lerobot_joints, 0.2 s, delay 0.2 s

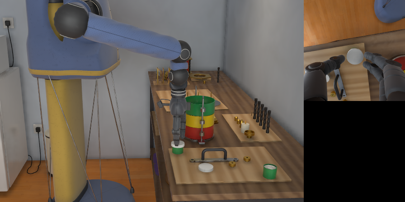R joints 103 75 -120 112 -72 -3 35, 595 -562 78, 1 1 -100, 0 100 1, 53, tips 0 -39 177, 15 37 178, -15 37 178. Torso joints 743. Base. Camera 753 -2024 677, -17 94 -29, 98 18 0
{"j1.pos": 103.4, "j2.pos": 75.4, "j3.pos": -120.4, "j4.pos": 111.7, "j5.pos": -72.0, "j6.pos": -3.4, "j7.pos": 34.6, "grip.pos": 35, "thumb_x.pos": 0.0, "thumb_y.pos": -38.8, "thumb_z.pos": 176.5, "index_x.pos": 15.2, "index_y.pos": 37.0, "index_z.pos": 178.0, "middle_x.pos": -15.2, "middle_y.pos": 36.7, "middle_z.pos": 178.2, "t1.pos": 743.2, "forward.pos": 0.0, "left.pos": 0.0, "turn_left.pos": 0.0}

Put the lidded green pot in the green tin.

{"j1.pos": 103.4, "j2.pos": 75.4, "j3.pos": -120.4, "j4.pos": 111.6, "j5.pos": -72.0, "j6.pos": -3.4, "j7.pos": 34.6, "grip.pos": 42, "thumb_x.pos": 0.0, "thumb_y.pos": -44.3, "thumb_z.pos": 176.9, "index_x.pos": 15.2, "index_y.pos": 42.6, "index_z.pos": 178.4, "middle_x.pos": -15.2, "middle_y.pos": 42.2, "middle_z.pos": 178.5, "t1.pos": 743.1, "forward.pos": -0.1, "left.pos": -0.1, "turn_left.pos": 0.0}
